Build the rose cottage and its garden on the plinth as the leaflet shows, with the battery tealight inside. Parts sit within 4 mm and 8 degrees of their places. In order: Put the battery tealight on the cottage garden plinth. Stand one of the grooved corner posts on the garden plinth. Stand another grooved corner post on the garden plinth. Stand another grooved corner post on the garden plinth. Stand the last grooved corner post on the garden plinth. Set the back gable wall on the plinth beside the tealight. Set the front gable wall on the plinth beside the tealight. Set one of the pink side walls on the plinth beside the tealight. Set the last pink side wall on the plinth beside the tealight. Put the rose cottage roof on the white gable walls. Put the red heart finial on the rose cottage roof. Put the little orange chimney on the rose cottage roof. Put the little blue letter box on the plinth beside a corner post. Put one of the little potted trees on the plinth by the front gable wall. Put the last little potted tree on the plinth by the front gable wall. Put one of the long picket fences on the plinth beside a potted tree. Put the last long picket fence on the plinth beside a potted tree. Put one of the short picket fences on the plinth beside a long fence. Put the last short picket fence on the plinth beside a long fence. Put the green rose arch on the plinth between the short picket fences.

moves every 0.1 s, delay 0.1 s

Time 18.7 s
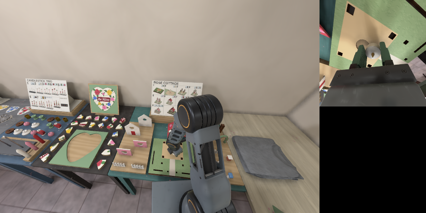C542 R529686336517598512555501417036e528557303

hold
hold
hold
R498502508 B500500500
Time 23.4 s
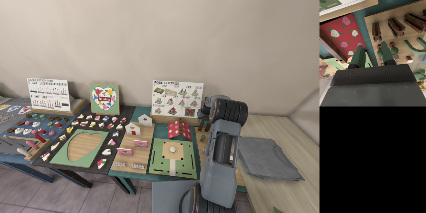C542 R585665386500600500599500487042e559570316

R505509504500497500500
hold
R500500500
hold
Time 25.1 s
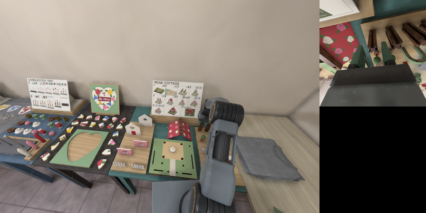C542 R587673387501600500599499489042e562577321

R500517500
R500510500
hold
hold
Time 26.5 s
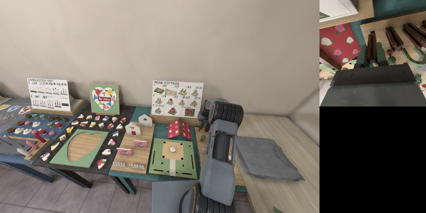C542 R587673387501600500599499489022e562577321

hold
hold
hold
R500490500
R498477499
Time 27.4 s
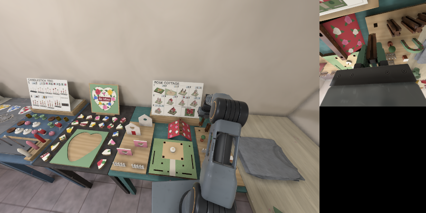C542 R582658385501600500599499489022e559569316

R446487479
R444495479
R444499478
R443500478
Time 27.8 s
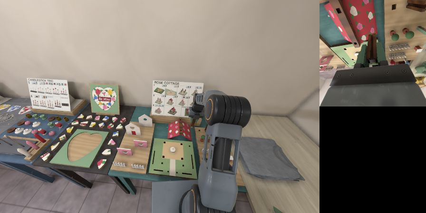C542 R560653377501600500599499489022e549559307

R443500478
R443499478
R444499478
R444501478
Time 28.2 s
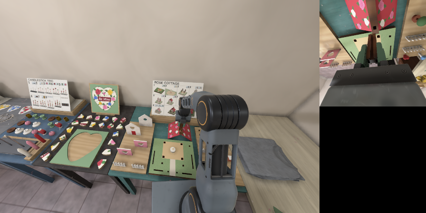C542 R537652368501600500599499489022e540554300

R445509479
R449520480
R462533485
R477542491
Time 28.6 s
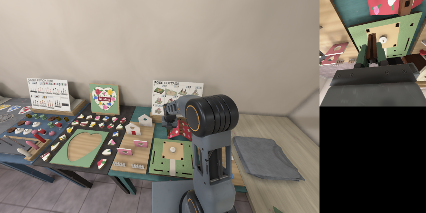C542 R515658360501600500599499489022e532553297

R490539496
R496528499
R499514500
hold
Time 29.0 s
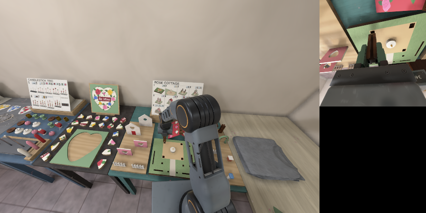C542 R511672358501600500599499489022e527558304

hold
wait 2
R501501500
R501504500
R501506500
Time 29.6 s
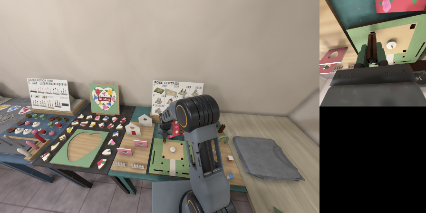C542 R511672358501600500599499489022e526558305

R500506501500501500500
R500506501
R501506500
R501506500
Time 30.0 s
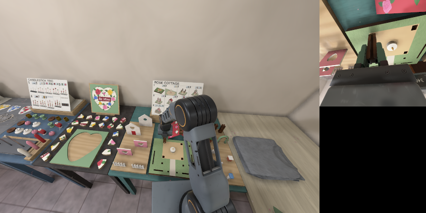C542 R511675358501600500599499488022e526560306

R500506500
R500506500
R500506500
hold
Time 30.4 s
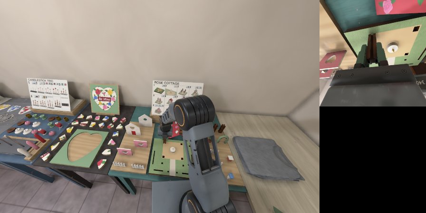C542 R511678358501600500599499488022e526561308

hold
R500500500
hold
hold
hold
R500500500500500500513
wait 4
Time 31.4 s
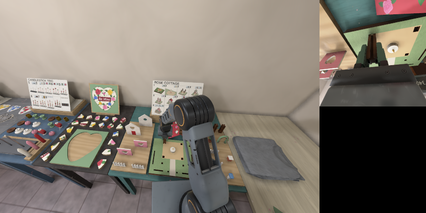C542 R511678358501600500599499488022e526561308

hold
hold
hold
R500490500
R501479500499500500507
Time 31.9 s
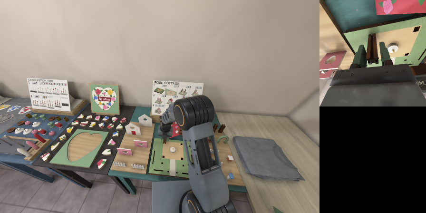C542 R511678358501600500599499488035e526561308

R505468502
R512464504500500500500
R530476510
R548493515
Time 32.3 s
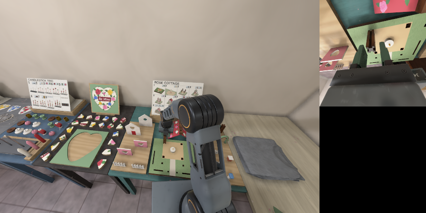C542 R513666359501600500599499488038e529556302

R558503519
R559504519
R558503518
R559503518
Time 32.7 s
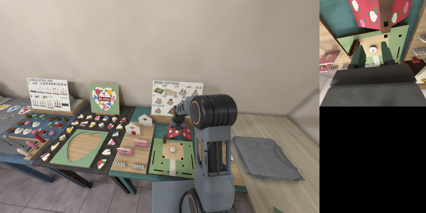C542 R535665366500600499599500488042e538557304

R559503518
R559504518
R559504519
R559503519
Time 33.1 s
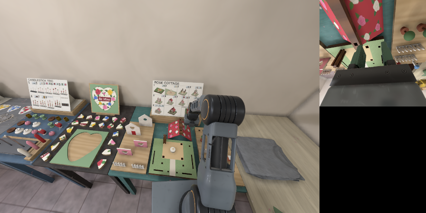C542 R559666373500600499599500488042e548561309

R559503519
R558504518500499500500
R556504518
R552503516
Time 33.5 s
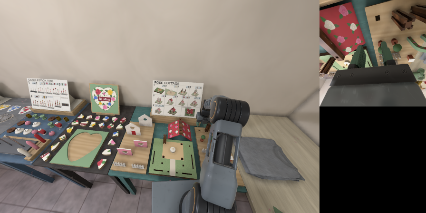C542 R583667380500600499599500488042e560569315

R540502513
R527502509
R513501504
R505501501
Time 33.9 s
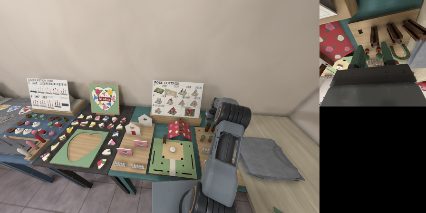C542 R601668385500600499599500489042e568578319

hold
hold
hold
R499507501
R499515501501500499500
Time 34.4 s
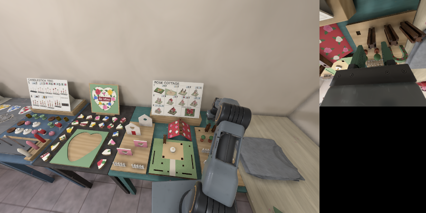C542 R602668386500600499599500489042e569578319

R500521501
R500522500500500500472
R500521500
R500517500
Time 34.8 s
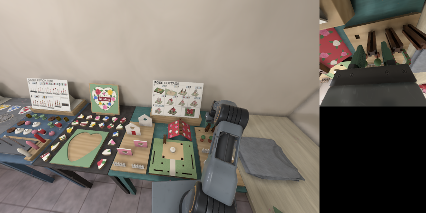C542 R602675386501600500599499489042e570582321

R500509500
hold
hold
R500500500
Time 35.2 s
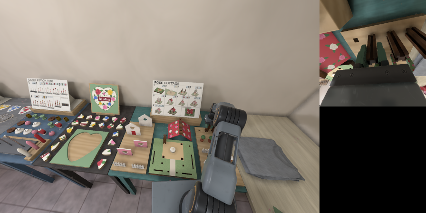C542 R602680386501600499599499489022e570584322

hold
R500499500
R500493500
R500486500
R500483500
